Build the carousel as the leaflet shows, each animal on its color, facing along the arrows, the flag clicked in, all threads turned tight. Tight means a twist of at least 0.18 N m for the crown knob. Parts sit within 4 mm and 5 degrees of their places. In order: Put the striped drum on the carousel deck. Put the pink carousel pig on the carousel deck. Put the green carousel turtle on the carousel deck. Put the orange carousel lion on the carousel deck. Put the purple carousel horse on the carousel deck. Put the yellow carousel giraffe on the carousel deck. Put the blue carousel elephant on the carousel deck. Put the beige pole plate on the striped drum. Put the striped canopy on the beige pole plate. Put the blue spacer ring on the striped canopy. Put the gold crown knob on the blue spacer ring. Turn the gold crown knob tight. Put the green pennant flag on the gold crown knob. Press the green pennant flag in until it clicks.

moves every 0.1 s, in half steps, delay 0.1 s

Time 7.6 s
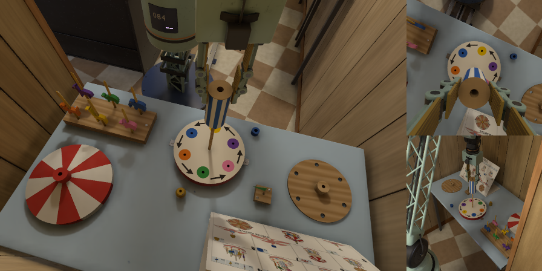C561 R514604330500600501600500504054e492438415

R499604502497502500500
R500604500
R502600501
R502598501498500499500
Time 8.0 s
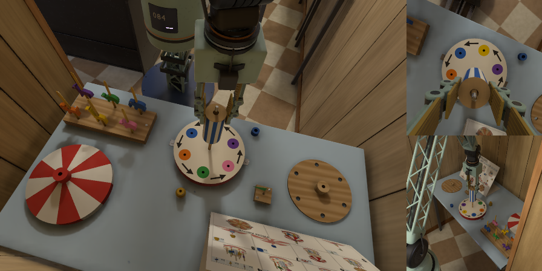C561 R514627330500600501600500503054e496448402

R500586500
R500568500
R499546502
R499530502
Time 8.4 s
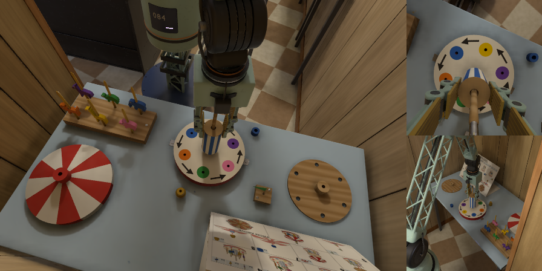C561 R514644330500600501600500503054e498458390

R500512500
hold
hold
hold
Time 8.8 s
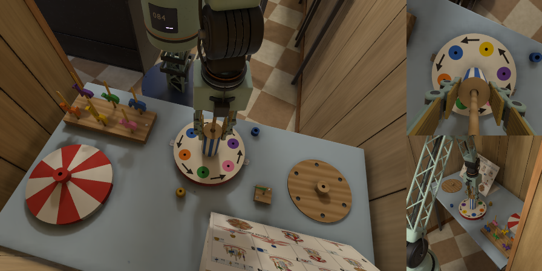C561 R514647330500600500600500503054e499461388

R500500500500500500522
hold
hold
hold
hold
